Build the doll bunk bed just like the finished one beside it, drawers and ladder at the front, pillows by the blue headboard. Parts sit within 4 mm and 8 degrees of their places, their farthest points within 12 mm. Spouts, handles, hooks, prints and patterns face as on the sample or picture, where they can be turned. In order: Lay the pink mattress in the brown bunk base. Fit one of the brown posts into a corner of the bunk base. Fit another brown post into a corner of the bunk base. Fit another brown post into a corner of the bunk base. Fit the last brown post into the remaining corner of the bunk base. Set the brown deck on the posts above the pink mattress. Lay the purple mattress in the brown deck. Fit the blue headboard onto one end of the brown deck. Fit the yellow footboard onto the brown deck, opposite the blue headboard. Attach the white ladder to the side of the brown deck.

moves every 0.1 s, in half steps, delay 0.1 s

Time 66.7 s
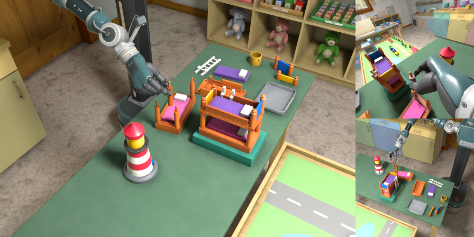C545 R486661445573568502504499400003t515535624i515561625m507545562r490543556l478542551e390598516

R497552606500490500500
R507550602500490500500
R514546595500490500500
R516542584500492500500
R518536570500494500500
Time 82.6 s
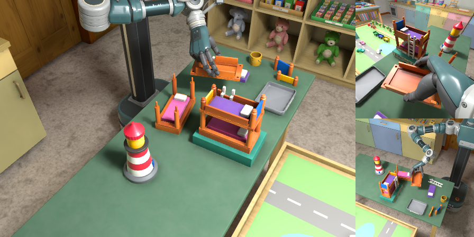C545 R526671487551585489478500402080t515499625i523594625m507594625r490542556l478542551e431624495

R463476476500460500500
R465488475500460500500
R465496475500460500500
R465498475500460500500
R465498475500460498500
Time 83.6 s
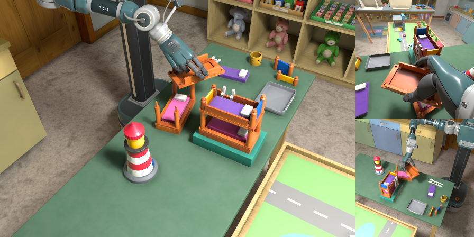C545 R508666475546585526549501413080t515499625i523594625m507594625r490542556l478542551e397611509

R468500477500460500500
R468500479500460498500
R470498481500458498500
R470498481500458500500
R472498480500460500500
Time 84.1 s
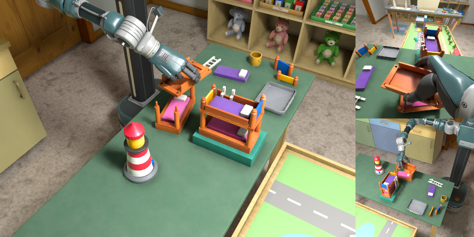C545 R499667468534585541576501435080t515499625i523594625m507594625r490542556l478542551e396611510

R473500484500464500500
R475502486498470498500
R480504489498474498500
R485508492500480500500
R491516497500486500500
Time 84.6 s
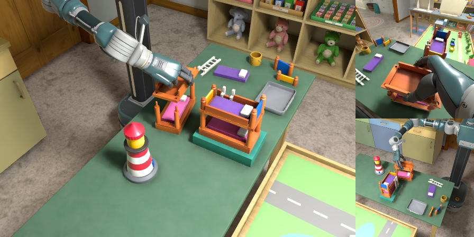C545 R492668464522585548591500459080t515499625i523594625m507594625r490542556l478542551e401613506

R494516499
R498508502
hold
hold
R500498502500498500500
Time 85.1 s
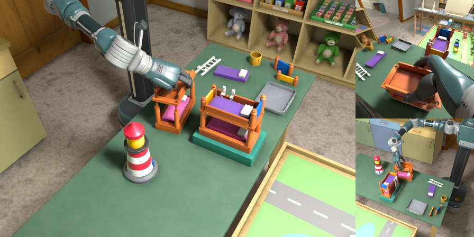C545 R491670463520585549593500463080t515499625i523594625m507594625r490542556l478542551e404614505

hold
hold
Rt500518501i500490501r500501500
R499500504
R499502504
R499504504
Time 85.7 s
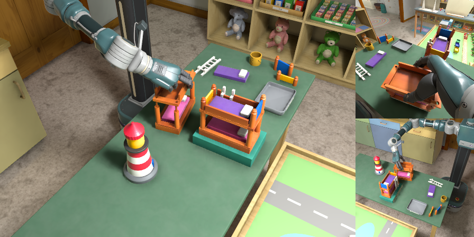C545 R491671463519585549593500464080t515499625i524594626m507594625r490543556l478542551e404614505

R498504502498500502500
R498504502
R499506504
R499510504
R498512502
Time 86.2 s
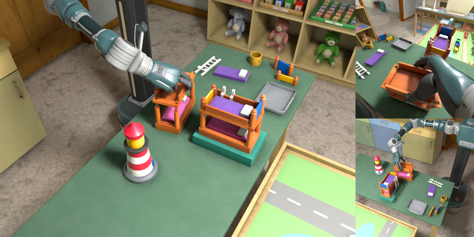C545 R491672463518585549593501464080t515499625i524594626m507594625r490543556l478542551e404614505

R500510502
hold
hold
hold
R499504504t501529499i499484500m499485498r500500501l500500501
R499514504t502541496i499478500m499479497
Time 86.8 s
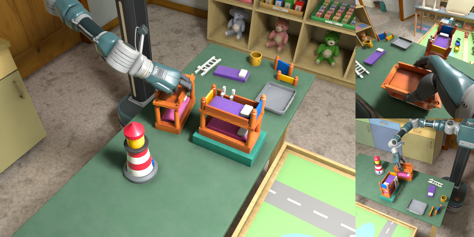C545 R491674463518585549593501464080t515499625i524594626m507594625r490543556l478542551e404615504

R499518504t503542496
R499520504i499478500m499479498r500500499
R499520504500500500500t502542495
R499522504l501500499
R499518504500500500500
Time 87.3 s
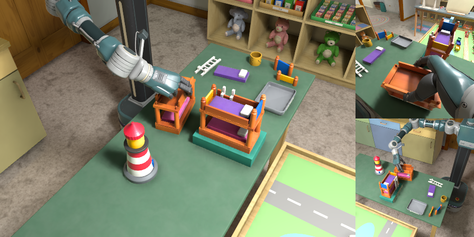C545 R491678463519585549593500464079t516500625i524594625m507594625r490543556l478542551e405616504

hold
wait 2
R499512504t499521501i499488501m499489500
R499510504t499500500i499500500m500499500
R501506504t500499500i500501500m500501500
R501504504500500500500t500499500i500502500m500502500
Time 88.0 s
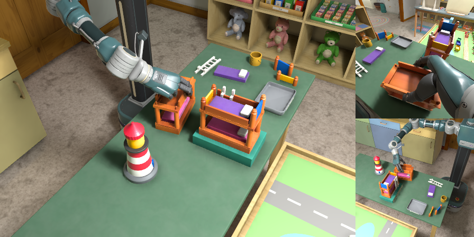C545 R491679463519585549593500464082t518498625i525595625m507595625r490542556l478542551e406616504

R500496502t500499500i500502500m500502500
R498488502t500499500i500502500m500503500
R500476502t499493499i500507500m499508500r500500503l500499503
R501464504t498494499i499506500r500499503
R501456504r500498507l501498506
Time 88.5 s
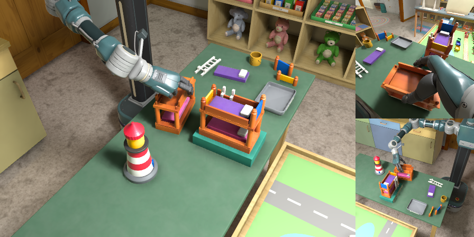C545 R491676463519585549593499464094t517493624i525602625m507601625r490542557l478541552e405616504

R498456502m500501500r500500504l500499503
R498472502t499499500r500499503
Rr500500502l500500502
hold
R500498502r500500502
Ri500501500r500500502l500500501
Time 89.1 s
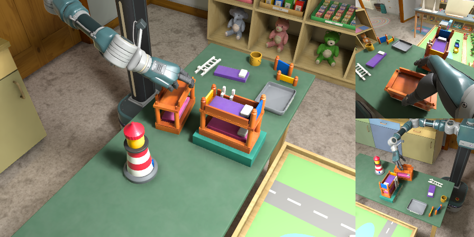C545 R491669463519585549593499464096t515490624i524603625m506604625r490541564l478540558e404614505

Ri499501500m499493500l500500501
Rt500499500i496502499m498468494
Ri494502499m499447472
Rt500498500i493502499m501452455
Rm503474462r500499501l501499501
hold
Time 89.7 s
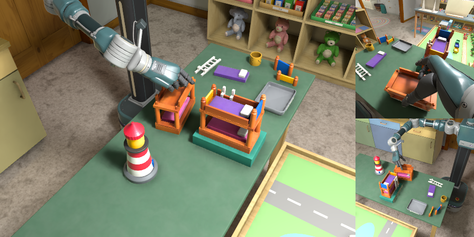C545 R491669463519585549593499464075t515489623i518606624m505551598r490541565l478540559e404614505

Rm500498493
Rm500500495
R501496504t500502501i500497501m500500496
R501482504t500508501i500492501
R505470507496500501500t500511501i500488501
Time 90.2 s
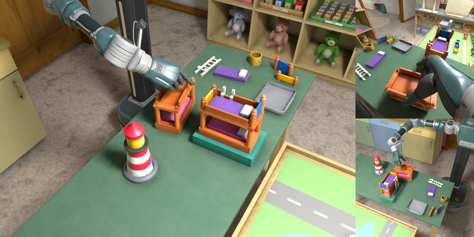C545 R491669463519585549593500464071t515488623i515604624m506544575r490540566l479539560e404614505

R520476521488502504500t500514501i500490500
R537494536481502507500i500494499
R553508550475502510500t500505499i500492499
R562516557470502513500t500503498i500490500
R569522561468502514500t500508499i500495500
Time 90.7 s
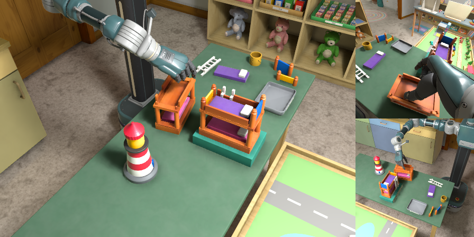C545 R498666469516591538593500463047t515504625i515589626m506544575r490540566l479539560e402613506

R571526563466502514500t500505500
R572528565466500514500t500509500i500489499m500500499r500500499l500500499
R572528565466502514500t500501500i500498500l500501500
R572530565464502514500t500505500i500495500l500501500
R572530565464502514500t499500500i500504500l500500501
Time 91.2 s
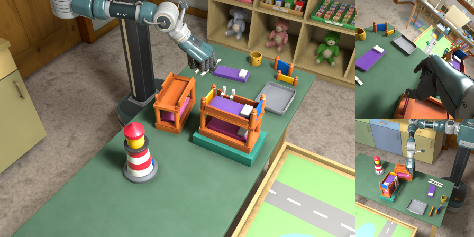C545 R516674484503599510593500463032t515513624i515577625m506544574r490540566l479539559e411617501

R571528563464502514500m500500501r500500501e593530472
R571528563464502514500t500499500e610534478
R574528565464502512500e623536485
R572530565466502514500
R571528563466502514500
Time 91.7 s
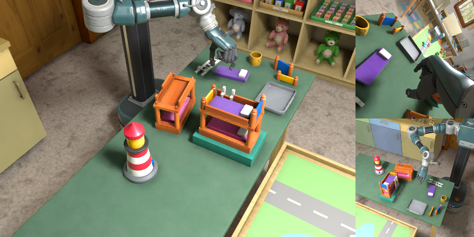C545 R535682499491597478592500461034t515513624i515580625m506543575r490540566l479539560e438626495

R569530561468502514500
R563528558470502513500
R553526552472502513500
R546522545477500510500e591516533
R539520538481500507500
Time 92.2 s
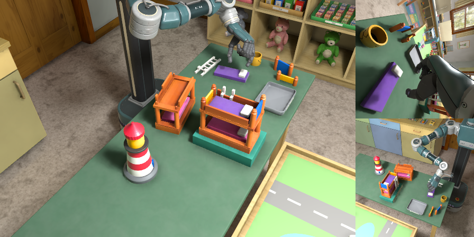C545 R552689513479585452591500459034t515513624i515581625m506544575r490540566l479539560e471636500

R527520526487500506500
R515522516492500503500
R505514507496500501500
hold
hold
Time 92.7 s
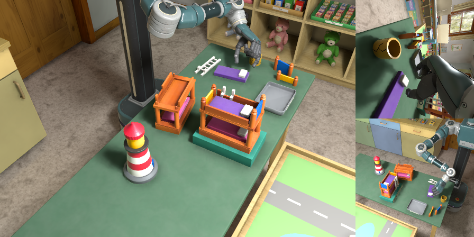C545 R558694518475579444591500459034t515513624i515581625m506544575r490540566l479539560e483639506

hold
R495514497t500505500i500495500
R492526491
R492532487t500505500i500495500
R494528487500500500500t500504500i500496500
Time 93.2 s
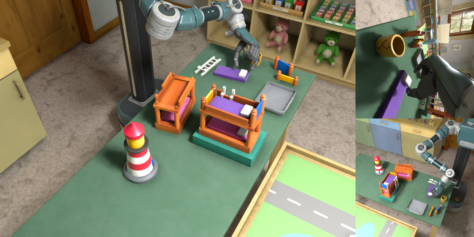C545 R557697517475579444591500459028t515517625i515576625m506544575r490540566l479539560e482640506

R494522491t500504500i500496500
R495516495t500504500i500496500
R498508498t500504500i500496500
Rt500504500i499496500
R500502500t501505500i499496500
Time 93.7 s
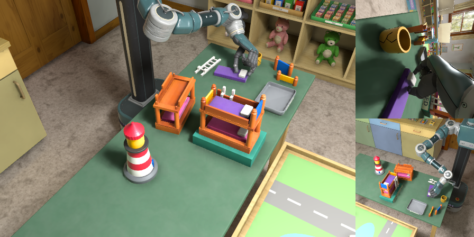C545 R556702515475579444591500459020t514522625i516571625m506543575r490540566l479539560e480642505

Rt501505500i499496500
Rt502506500i500495500
Rt502506500i501495500
Rt502506500i500497500
Rt502507500i500500499
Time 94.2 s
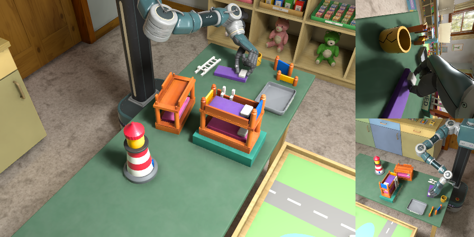C545 R556702514475579444591500459013t513527625i515566626m506543575r490540566l479539560e480642505

Rt502503499i500497499
Rt503507498i501493498m500500499r500500499l500500499
R498498502t503510497i502488498m500500497r500500497l501500497
R498484502t503513497i502486497
R496468501500498500500m500500497r500500497l501501497
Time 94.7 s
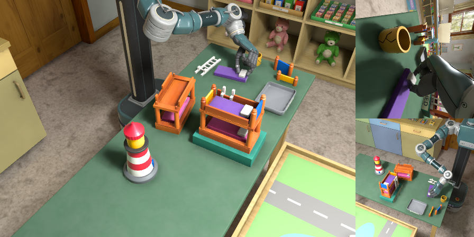C545 R556701514475579444591500459009t513530624i515565625m506544573r490540564l479539558e480642505

R487452496500492500500t502511497m500500497r500500497l501500497e480466479
R476440488500484500500t501507498i501494498m500500497r500500497
R464436480500474500500t500504499i500497499m500500497r500500497l500500498
R455434473500468500500m500500497r500501498
R448434470500464500500l500501499
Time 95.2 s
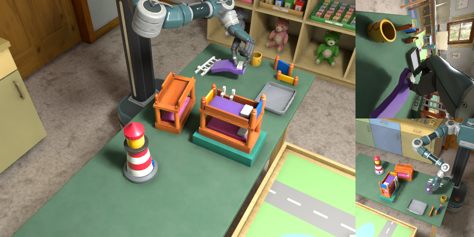C545 R551688511483579441596500473006t515532624i515562625m506544568r491540560l479540554e471634499

R448436470500464500500r499502499l500501499
R446438470500464502500
R448438470500462500500
R448440468500462500500i501495499
R446440468500464500500t499506499i501494499
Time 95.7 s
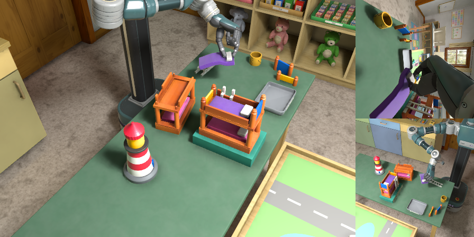C545 R538671502504579438600500507006t515532624i515562625m506544567r490541559l479541553e442621494

R446444468500464500500t499507498i501493498m500501498r500501499l500500499
R446450468500462502500t500508498i501492498r500501498
R448460468500462502500t501509497i501491497m500501498l500501498
R448470468500462500500t501511497i501490497m500500498r500501498
R448480468500462500500
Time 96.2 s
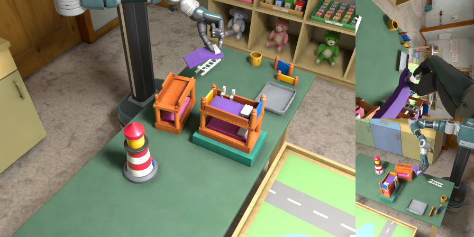C545 R524659494524579443592501539006t514532624i515562625m506545565r490542557l478541552e413613500

R448488466500462500500t501510497i502490497
R448496468500462500500
R448500468500462500500
R450502468500462500500t501508498i501492498
R450504470500462500500t501507498i501493498
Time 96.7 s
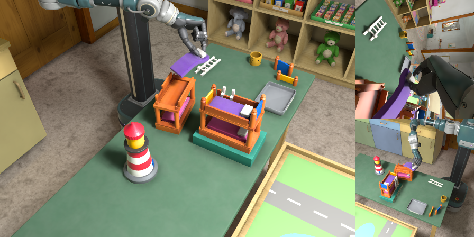C545 R511657484541579454574500567006t514532624i516562625m507545563r490543556l478542551e398612509

R451508472500462500500t500504499i500497499
R453512471500462500500i500496499m500500501r500499501l501499501
R457516473500466500500m500500502r500499502
R462520476500470500500t501505499i501494499l501499502
R466522479500474500500t501504499i501495499m500500502
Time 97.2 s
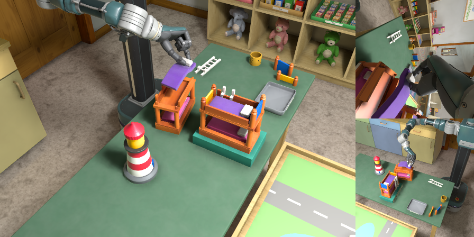C545 R499660477554579470549500587007t514532624i515563625m507544565r490542558l479541552e395612510

R473522484498478500500r500500501
R482524491498486502500t500504499
R491524495498492502500m500500501
R496516501
hold
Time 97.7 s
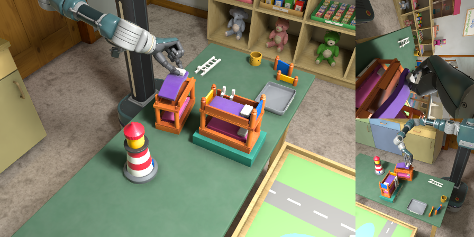C545 R494667473557579478536500593007t514531624i516562626m507544566r490542559l479540553e398612509

hold
hold
R500504502500496500500
R500512500500492500500
R500518502
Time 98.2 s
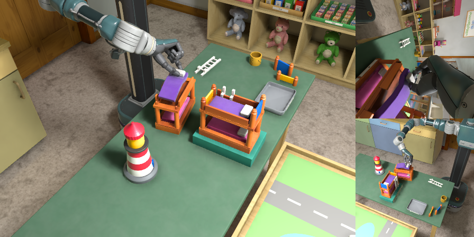C545 R494668473558579479534500594007t514531624i516562626m507544566r490542559l479540553e398613508

R501522504
R499522504
R498520502
R501516504
R503514508
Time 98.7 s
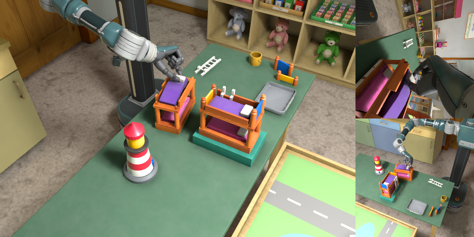C545 R494674473558579480532500595007t514531624i516562626m507544566r490542559l479540553e400613507

R501510508
hold
R499500504
hold
hold
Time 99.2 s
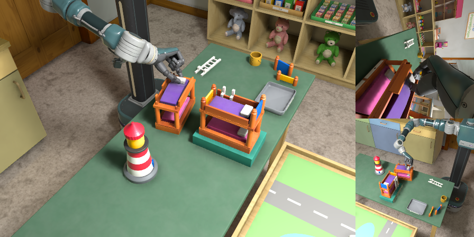C545 R494676474558579480532500595007t514531624i516562626m507544566r490542559l479540553e400613507

Rt500502499i500498499
Rt501500500i500499500
Rt500499500i500501500
R500498502t500498500i500502500
Rt500498500i500503500
Rt500497500i500503500
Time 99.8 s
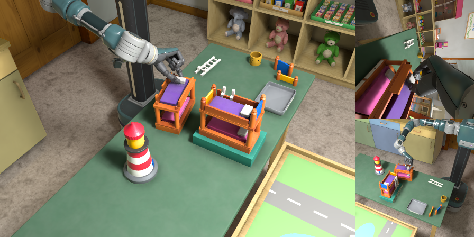C545 R494676474558579480532500595009t514530624i516563626m507544567r490542559l479540553e400613507

Rt501492500i500508500m500500502r500500502l500500502
Rt501492500i500508500m500499505r500498503
Ri499506500r500498504
Rm500500505r500498503l500500502
Rr500500502
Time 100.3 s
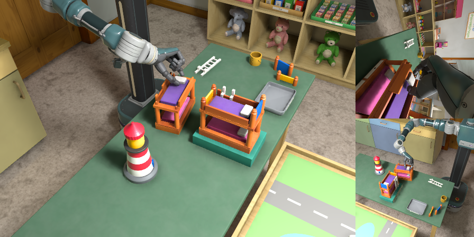C545 R494676474558579480532500595022t515521624i516573626m507543571r490540562l478540555e400613507

Rr500500502l500500502
Rr500500502l500500502
Rr500500502
hold
R498498502l501499501
R498490502l501499501
R500480502
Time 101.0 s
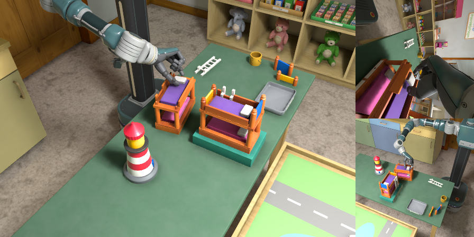C545 R494675474558579480532500595024t515520624i515573626m507544574r490540566l479540559e400613507

R500470502
R500464502
R498468502
hold
R500494502
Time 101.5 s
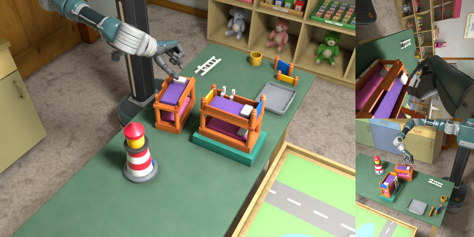C545 R494668474558579480532500595024t515520624i515573626m507544574r490540566l479539559e399613508

hold
hold
Rt500499500i500502500m500500501
Rt500493502i501510502m499500510
Rt500481502i503520501m498511533
Rt500473499i507525499m497537547
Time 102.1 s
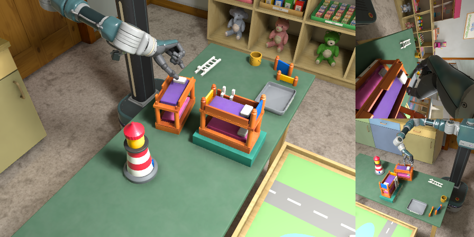C545 R494668474558579480532500595031t515515625i515580627m506543581r490540566l479539559e399613508

Rt501476497i506518498m500554538
Ri506512497m502543518
Rm502527502
Rm501514499
Ri500502500
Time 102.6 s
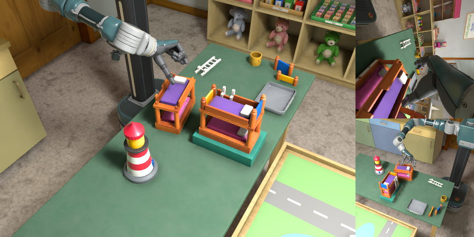C545 R494668474558579480532500595096t515488623i524605624m506600625r490540566l479539559e399613508

hold
R501490504t500505501i500489501m500492500
R503474506t500511501i500484501m500487500
R518470513500502500500t499514501i500486500m500487500
R545482527500508500500t499513500i500489500m500488500
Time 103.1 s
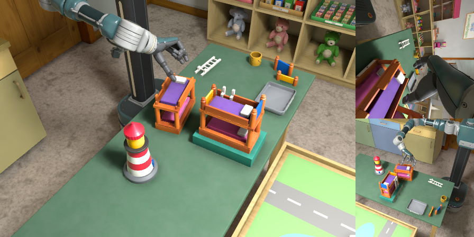C545 R495665474558579480533500595083t516496624i524593625m506596625r490540566l479539559e399612508

R572500541500512500500t500512500i500488500m500488500
R587512548500514502500t500512500i500487500m500488500
R596518553500514502500t500512500i500488500m500488500
R599520556500516500500t500511500i500495500m500488500
R601522558500516500500t500510500i500495500m500495500
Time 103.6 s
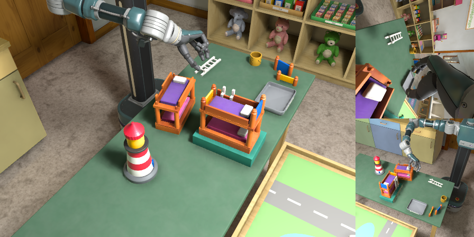C545 R516667485554580474543501590046t515515624i524575625m506577625r490540566l479539559e406614503

R601522558500516500500t500503500i500496500m500495500
R601522556500516500500t500503500e578504471
R601522556500518500500i500499500m500498500e585496474
R601520556500518500500t500507499i500497500m500497500r500501498l500500499
R601522558500516500500t500501500i500499500m500499500r500501500l500499500
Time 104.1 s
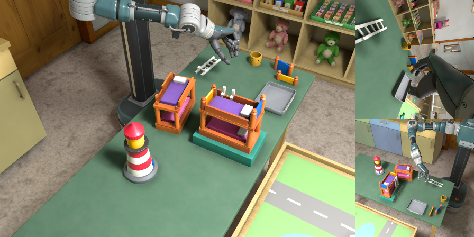C545 R542673498549580466556500583033t515522624i524570625m506571625r490540566l479539559e426615496

R601522556500516500500i500501500m501500500l500500501
R601522556500516500500t500498500m500501500r500500501l500500501
R600520554500518500500i500501500m500501500
R600522554500518502500
R596522551500516502500
